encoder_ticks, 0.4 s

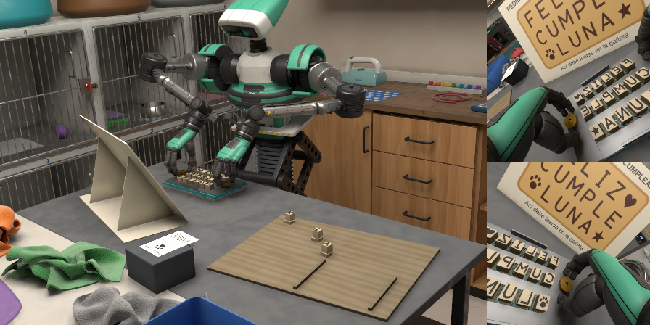R joints 110 20 -112 97 -122 75 -71, 563 -19 43, 6 5 -100, 93 -36 4, 34, tips 15 22 124, 24 71 125, 6 71 125, -9 41 59, -22 40 54. L joints 80 54 -76 100 59 -57 39, 596 176 46, 2 -8 -100, -97 22 -3, 35, tips 15 -23 124, 24 -73 126, 6 -73 126, -10 -40 59, -22 -40 54. Torso joints 223. Base. Camera 2005 1133 667, -80 -51 -32, -52 85 -6
3303,2273,769,3154,664,2903,1234,34,15,22,124,24,71,125,6,71,125,-9,41,59,-22,40,54,2963,2658,1183,3186,2722,1402,2496,35,15,-23,124,24,-73,126,6,-73,126,-10,-40,59,-22,-40,54,223,0,0,2048

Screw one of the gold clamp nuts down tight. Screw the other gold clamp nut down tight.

3336,2410,719,3186,757,2517,699,25,15,25,124,24,68,125,6,69,125,-9,41,66,-21,39,59,2943,2516,1202,3177,2464,1032,3049,21,15,-28,124,24,-62,125,7,-66,126,-10,-40,66,-21,-39,59,224,0,0,2048
